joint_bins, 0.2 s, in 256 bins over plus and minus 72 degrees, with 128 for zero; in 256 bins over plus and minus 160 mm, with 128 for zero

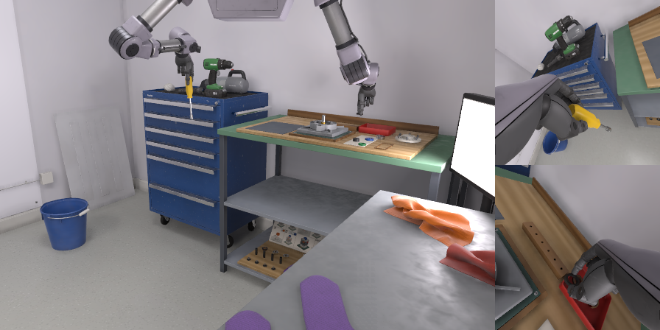R joints 3 26 88 27 -54 0, 495 -440 958, 0 1 -100, 100 -1 -1, 10, tips 15 29 124, 22 63 125, 5 44 68, -12 41 60, -27 39 54. L joints -36 40 139 7 -67 44, 320 361 1088, 0 0 -100, -98 -17 0, 20, tips 15 -27 124, 22 -63 125, 5 -62 125, -12 -43 56, -28 -40 50. Torso joints 663. Base. Camera -1446 -301 1243, 94 20 -29, 21 -98 1

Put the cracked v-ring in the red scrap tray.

138 130 111 127 133 132 1 127 129 128 127 127 128 128 128 127 128 129 127 128 128 128 128 128 128 128 128 128 15 128 128 128 128 128 128 128 128 128 128 128 128 128 128 128 128 128 128 128
